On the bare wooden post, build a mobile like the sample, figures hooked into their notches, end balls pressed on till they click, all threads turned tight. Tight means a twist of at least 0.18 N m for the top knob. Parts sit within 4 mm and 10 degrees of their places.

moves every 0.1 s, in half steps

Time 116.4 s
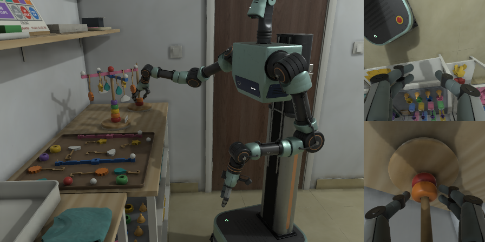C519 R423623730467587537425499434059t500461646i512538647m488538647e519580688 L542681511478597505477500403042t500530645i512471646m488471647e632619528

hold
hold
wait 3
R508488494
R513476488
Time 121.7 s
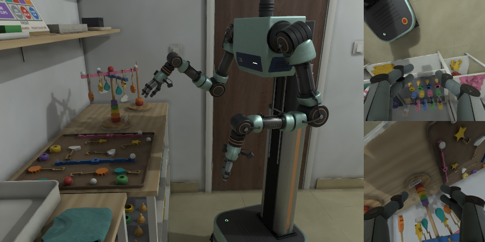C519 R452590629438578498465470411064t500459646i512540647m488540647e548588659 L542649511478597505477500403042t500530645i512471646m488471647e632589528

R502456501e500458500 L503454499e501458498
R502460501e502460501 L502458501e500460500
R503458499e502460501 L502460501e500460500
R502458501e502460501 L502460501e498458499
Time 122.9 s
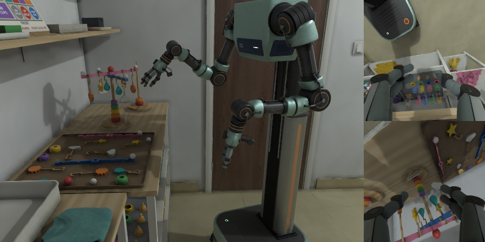C519 R452576629438578498465470411064t500459646i512540647m488540647e549573659 L542636511478597505477500403042t500530645i512471646m488471647e632574528

B504500505
B510501515
B519502527
B527503539
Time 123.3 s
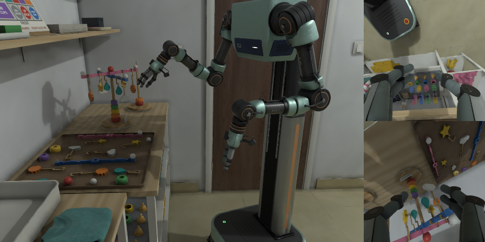C519 R446576619438578494471469409064t500459646i512540647m488540647e542573656 L542635506477597504483500402042t500530645i512471646m488471647e631574527

B535504549
B540506559
B545507565
B549508572
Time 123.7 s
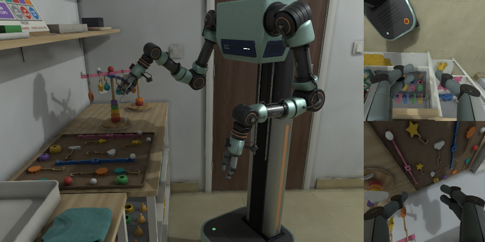C519 R426576581440578483487470406064t500459646i512540647m488540647e517573637 L541635487477597500501500400042t500530645i512471646m488471647e625574525

B551508575
B553509578
B555509581
B553509577
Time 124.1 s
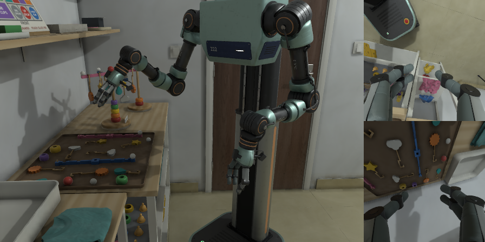C519 R412576529446578470509470405064t500459646i512540647m488540647e488573605 L545636464478597495524500403042t500530645i512471646m488471647e619574521

L504498499 B551508576
B547507570
B542506563
B538506555
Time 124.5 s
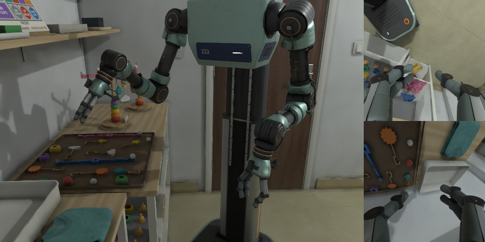C519 R410576487452579461526470408064t500459646i512540647m488540647e468573570 L553636447479597491541500409042t500530645i512471646m488471647e614574516

B532505547
B524503535
R503496503 B517502525
B509501513
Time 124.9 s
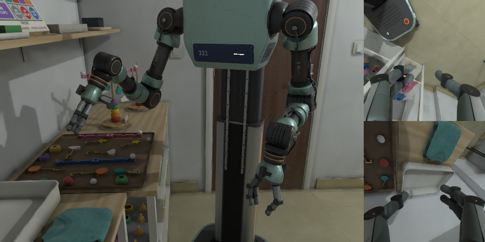C519 R413576459457579455537470412064t500459646i512540647m488540647e461573550 L559636437480597489551500414042t500530645i512471646m488471647e612574512

hold
hold
hold
hold
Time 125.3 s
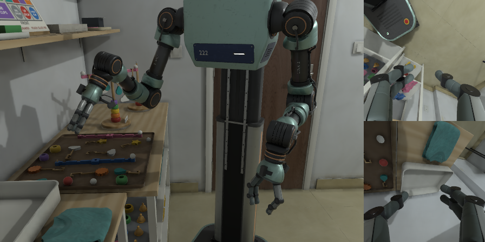C519 R413576460457578455537470412064t500459646i512540647m488540647e461573549 L560635438480597488551500414042t500530645i512471646m488471647e612574512

L499500497
hold
hold
hold
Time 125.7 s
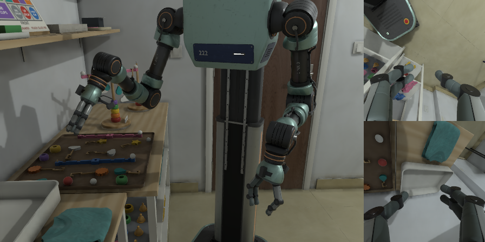C519 R413576459457578455537470412064t500459646i512540647m488540647e461573548 L559635437480597488551500414042t500530645i512471646m488471647e612574512

hold
R501500503502498501500t500501500i500499500m500499500
R501508509509492499500t500509500i500491500m500491500
R502522520520484498500t500512500i500488500m500488500
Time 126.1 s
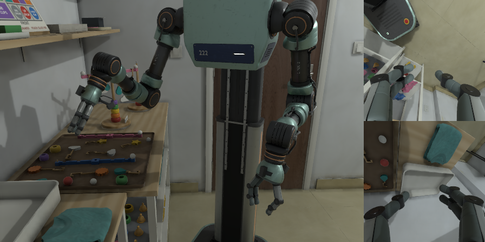C519 R413577460459580457541474412055t500463646i512536647m488536647e460572549 L559635437480597488551500414042t500530645i512471646m488471647e612574512

R504542544537468498500t500512500i500488500m500488500
R509562565552450497500t500502500i500498500m500498500
R508576579556438492500t500506499i500495499m500495499
R509586584556434486500t500501500i500499500m500499500
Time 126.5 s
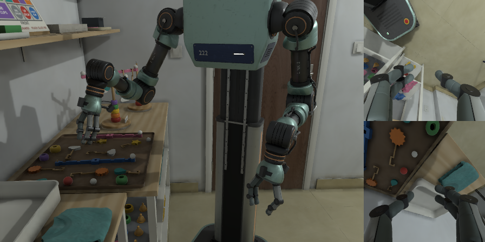C519 R414592475475594477571501430039t500472645i512528646m488528647e454569555 L559635437480597488551500414042t500530645i512471646m488471647e612574512

R502596573549434481500t500505499i500496499m500496499
R495604551539438480500t500502500i500497500m500497500
R489608526528448480500t500503500i500498500
R490602503519460483500t500501500
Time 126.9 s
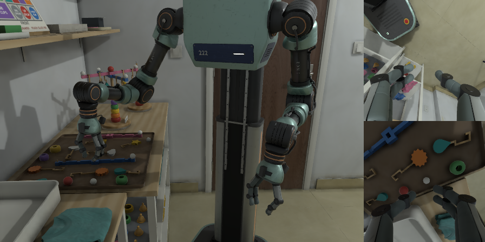C519 R413615484495600497594503466033t500475645i512525646m488525646e452569557 L559635437480597488551500414042t500530645i512471646m488471647e612574512

R494580492511472487500t500503500i500498500m500498500
R501546490505484493500t500499500i500499500m500499500
R502520494
Rm500501500
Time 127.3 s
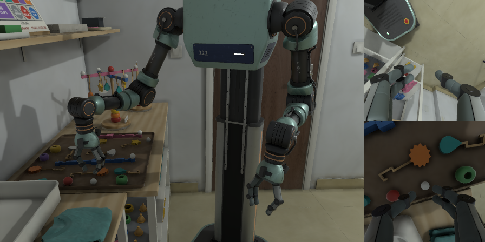C519 R413625482501600500597499476032t500474645i512524646m488524646e455570550 L559635437480597488551500414042t500530645i512471646m488471647e612574512

hold
hold
R502502501
R502510501
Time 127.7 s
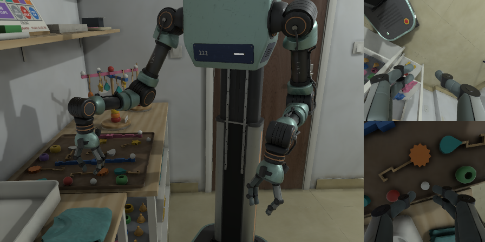C519 R413625482500600500597500476033t500474645i512524646m488525646e455570550 L559635437480597488551500414042t500530645i512471646m488471647e612574512

R504520501
R504528501
R504532501502500501500
R504530501
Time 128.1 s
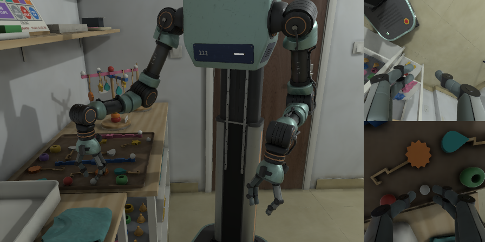C519 R413632482500600501597500476033t500474645i512524646m488525646e457571549 L559635437480597488551500414042t500530645i512471646m488471647e612574512

R502526501499500502500
R502524501
R502516501
R502506501
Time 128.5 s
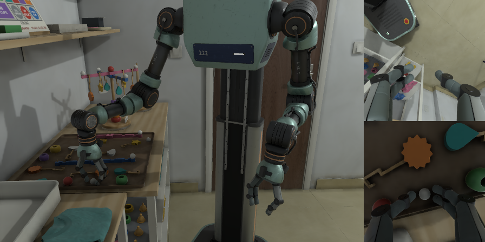C519 R413636482500600500597500476033t500474645i512524646m488525646e458572548 L559635437480597488551500414042t500530645i512471646m488471647e612574512

R502502501
R501500503
hold
hold
Rt500504500i500497500m500496500
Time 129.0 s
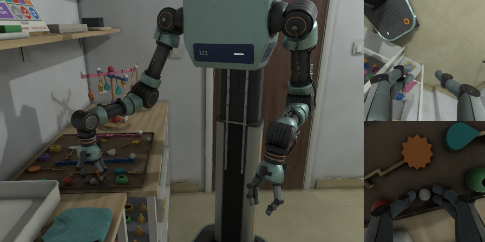C519 R413637482500600500597500476033t500474645i512524646m488525646e458572548 L559635437480597488551500414042t500530645i512471646m488471647e612574512

Rt500511500i500490500m500490500
Rt500503500i500498500m500498500
Rt500501500i500499500m500498500
Rt500501500i500499500m500499500
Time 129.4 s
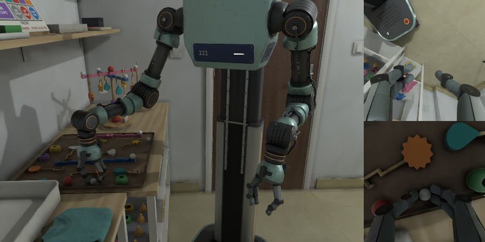C519 R413637482500600500597501476023t500479645i512520646m488520647e458572548 L559635437480597488551500414042t500530645i512471646m488471647e612574512

Rt500507498i500495499m500494499
Rt500503500i500498500m500497500
Rm500499500
Rt500504499i500497499m500497499
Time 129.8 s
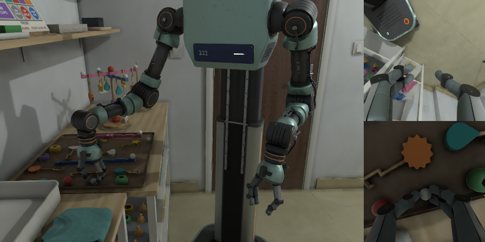C519 R413637482500600500597501476017t500483645i512517646m488517646e458572548 L559635437480597488551500414042t500530645i512471646m488471647e612574512

Rt500509497i500493498m500493498
Rt500511495i500491497m500491497
R502492501
R502484501t500510496i500491497m500492497
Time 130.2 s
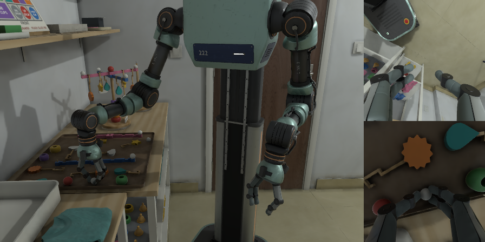C519 R413636482500600500597501476013t500485644i512516646m488515646e458572548 L559635437480597488551500414042t500530645i512471646m488471647e612574512

R502468501
R499452502501500498500
R488444511503502497500
R473442522508506496500
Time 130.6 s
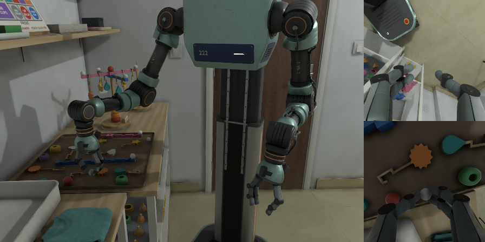C519 R412626484501600502597500474012t500485644i512516646m488514646e455570549 L559635437480597488551500414042t500530645i512471646m488471647e612574512

R446456545510512495500
R422476566513520492500
R404486581511526493500
R401490584503530497500
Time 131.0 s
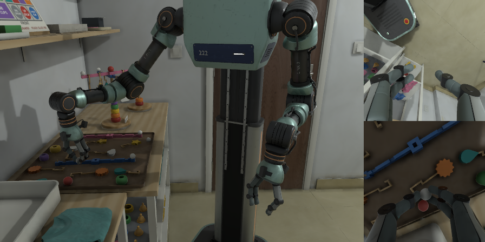C519 R394621498506599509591498460012t500485644i512516646m488514646e442562553 L559635437480597488551500414042t500530645i512471646m488471647e612574512

R401496582493530502500
R398502579487532506500
R399512577488534511500
R405520573492534512500
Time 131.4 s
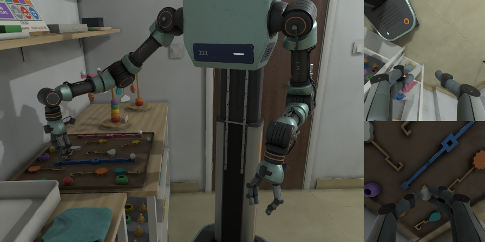C519 R372623514503600500579498439012t500485644i512516646m488514646e432552563 L559635438480597488551500414042t500530645i512471646m488471647e612574512

R431526557497524508500
R456526542501518504500
R483520519
R498512506501502503500
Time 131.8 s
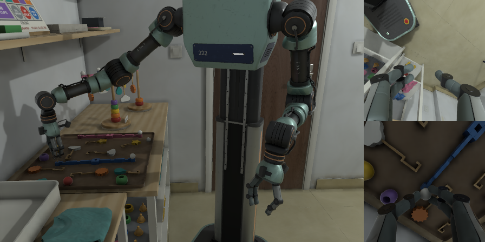C519 R363628521501600499572499431012t500485644i512515646m488514646e429549561 L559635437480597488551500414042t500530645i512471646m488471647e612574512

hold
R504500501
hold
hold
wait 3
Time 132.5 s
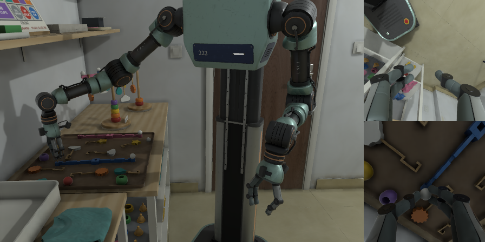C519 R363629521500600500572500431012t500485644i512515646m488514646e430550560 L559635437480597488551500414042t500530645i512471646m488471647e612574512

R504496501
hold
R504496501
hold
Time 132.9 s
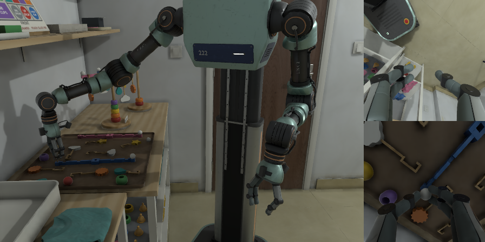C519 R364629521500600500572500431012t500485644i512515646m488514646e430550561 L559635437480597488551500414042t500530645i512471646m488471647e612574512

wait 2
R502498501
R502500501
R502502501
R502504501500502500500
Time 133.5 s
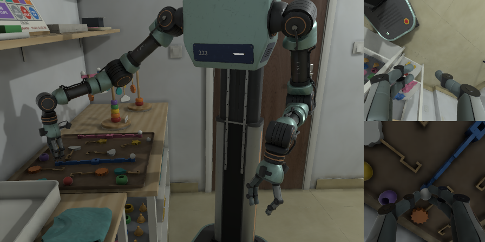C519 R364630521500600500572500431012t500485644i512515646m488514646e430550560 L559635437480597488551500414042t500530645i512471646m488471647e612574512

R502504501
hold
R502500501
R502502501
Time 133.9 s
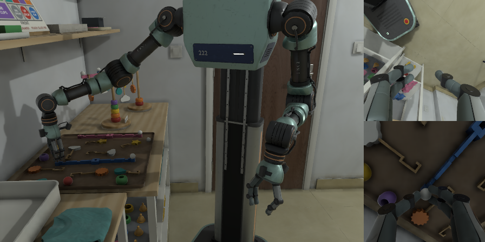C519 R363631521500600500571500430012t500485644i512515646m488514646e430550559 L559635437480597488551500414042t500530645i512471646m488471647e612574512

R502504501
R502506501
R503504499
R503502499
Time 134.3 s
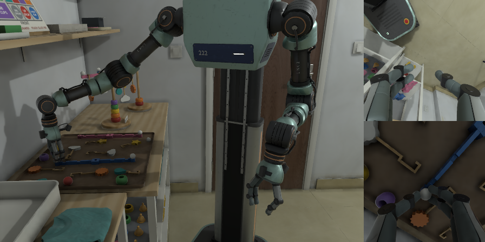C519 R363632521500600500572500430012t500485644i512515646m488514646e430550558 L559635437480597488551500414042t500530645i512471646m488471647e612574512

R504500501
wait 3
Rt500505499i500495499m500496499
Rt500499500i500499500m500499500
Rt500499500i500502500m500502500
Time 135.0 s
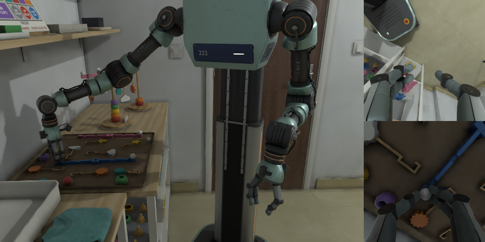C519 R364632521500600500571500430015t500483645i512516646m488515646e430551558 L559635437480597488551500414042t500530645i512471646m488471647e612574512

Rt500498500i500503500m500503500
Rt500497500i500504500m500504500
R502498501t500495500i500505500m500506500
Rt500495500
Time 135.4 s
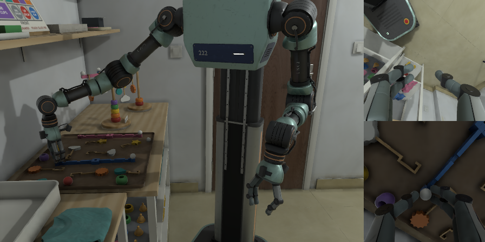C519 R363632521500600500571500430023t500479645i512521646m488520646e430551558 L559635437480597488551500414042t500530645i512471646m488471647e612574512

hold
Rt500498501m500502501
hold
Rt500499500
R502496501t500499500
R502492501
R502484501
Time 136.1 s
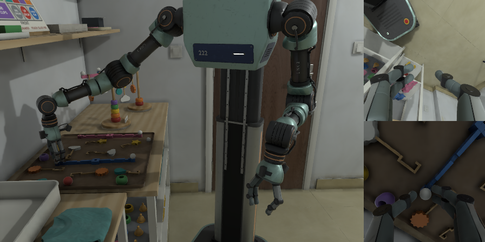C519 R363632521500600500571500430029t500476645i512522646m488523647e430550558 L559635437480597488551500414042t500530645i512471646m488471647e612574512

R504478501
R504476501
R504480501
R504488501
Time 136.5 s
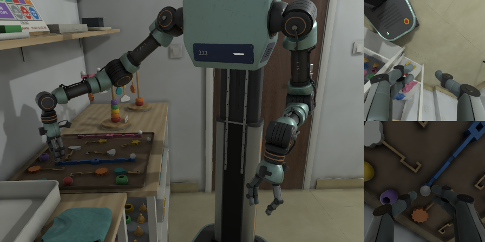C519 R364628521500600500571500430029t500476645i512522646m488523647e430550561 L559635437480597488551500414042t500530645i512471646m488471647e612574512

hold
hold
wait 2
Rt500505500i500496501m500494500
hold
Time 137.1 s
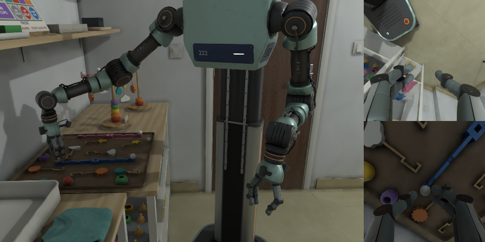C519 R364628521500600500571500430025t500478645i512521647m488520647e430549561 L559635437480597488551500414042t500530645i512471646m488471647e612574512

Rt500505500i500496500m500494500
Rt500505500i500494500m500494500
Rt500505500i500494500m500494500
Rt500505500i500495500m500494500
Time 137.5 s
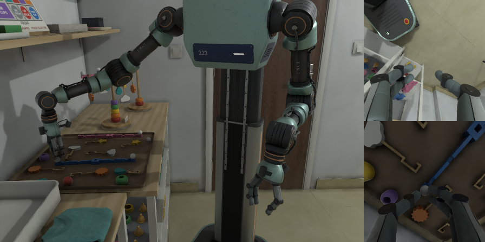C519 R364628521500600500571500430014t500484645i512516647m488514647e430549561 L559635437480597488551500414042t500530645i512471646m488471647e612574512

Rt500505500i500494500m500495500
Rt500503499i500497499m500497499
Rt500513494i500489495m500489495
Rt500505498i500496498m500496498
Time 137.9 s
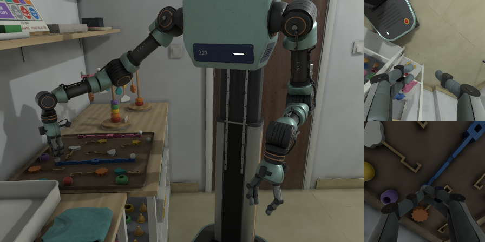C519 R364628521500600500571500430000t500493643i512507644m488505645e430549561 L559635437480597488551500414042t500530645i512471646m488471647e612574512

R502500501t500510496i500491497m500491497
R503506499t500514493i500489495m500488495
R503510499t500494503i500505502m500504502
R503514499t500493504i500506503m500507503
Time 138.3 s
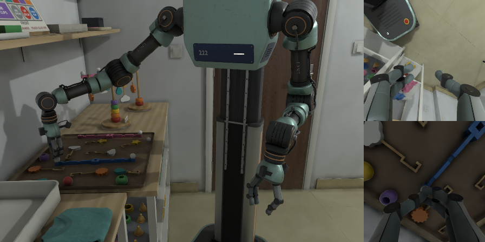C519 R363629521500600500572500430000t500494643i512504643m488503644e430550560 L559635437480597488551500414042t500530645i512471646m488471647e612574512

R504520501i500507504
R504524501i500509505m500508504
R504524501i500510506m500510504
Ri500512506m500512505
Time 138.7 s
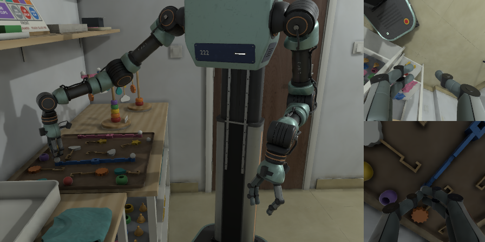C519 R364629521499600500572500430000t500489646i512503643m488502643e430550559 L560635437480597488551500414042t500530645i512471646m488471647e612574512

R502524501i500513507m500513505
Ri500515508m500515506
Ri500515508m500516506
Ri500517508m500517506
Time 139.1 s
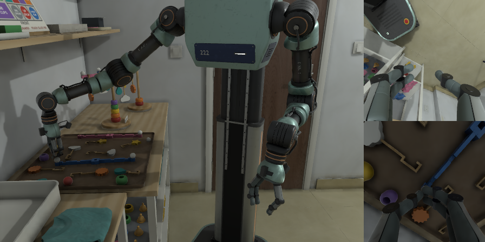C519 R363629521499600500572501430000t500489646i512504644m488504644e430550559 L560635438480597488551500414042t500530645i512471646m488471647e612574512

R504524499i500518508m500517506
R504518499i500519509m500518507
R504510499501500496500
R506504500i500519508m500516506
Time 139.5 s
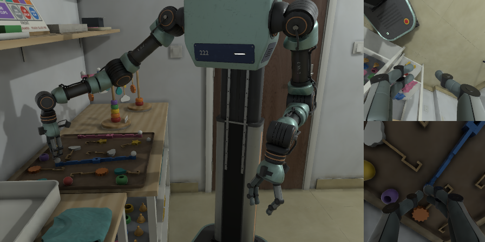C519 R363628521500600500572500430005t500489646i512510648m488513648e429549559 L560635437480597488551500414042t500530645i512471646m488471647e612574512

R508500501
R508502501i500514504m500508502
Ri500510501m500502500
Ri500507500m500498499
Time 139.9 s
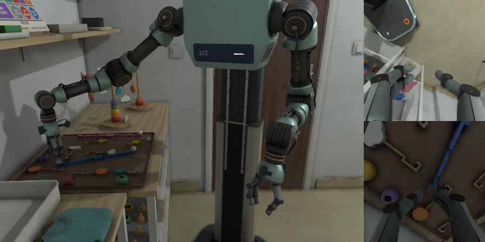C519 R363627521501600500572500430013t500489646i512517650m488522650e429549560 L559635437480597488552500414042t500530645i512471646m488471647e612574512

Ri500505500m500495499
R504504501t500496500i500508499m500497498
R502500501500500500500t500489500i500514498m500503497
R499496502i500514498
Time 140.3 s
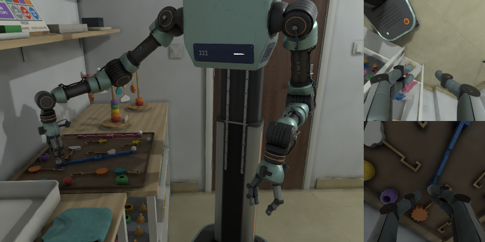C519 R363628521501600500572499430023t500483646i512525648m488521648e429549560 L559635437480597488551500414042t500530645i512471646m488471647e612574512

R499494502i500508499m500502498
R502492501t500498500i500495499m500499499
Ri500491499m500497500
R504494501
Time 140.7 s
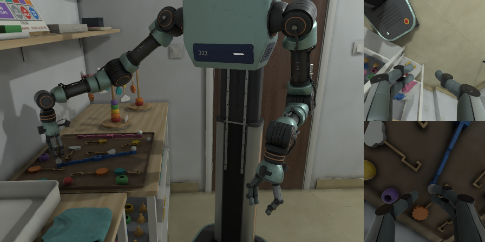C519 R363627521501600500572500430026t500479646i512523647m488521647e429549560 L559635437480597488551500414042t500530645i512471646m488471647e612574512

R502494501
R502492501
R502490501i500499500
R504486501
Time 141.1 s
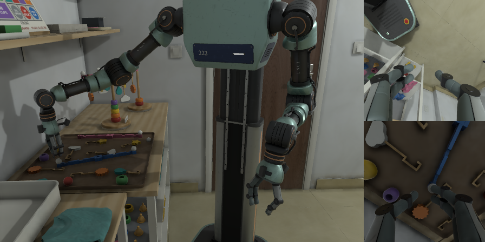C519 R363625521501600500572500430024t500479646i512521647m488520647e429549561 L559635437480597488551500414042t500530645i512471646m488471647e612574512

R504482501
R504480501
R502486501
hold
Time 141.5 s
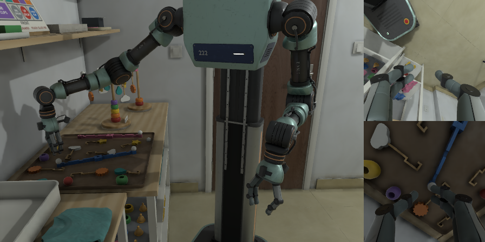C519 R363623521501600500572500430024t500479646i512520647m488520647e429548563 L559635437480597488551500414042t500530645i512471646m488471647e612574512

hold
R504496499
R502488501t500491500i500508500m500509500
R501480503t500483500i500517500m500517500
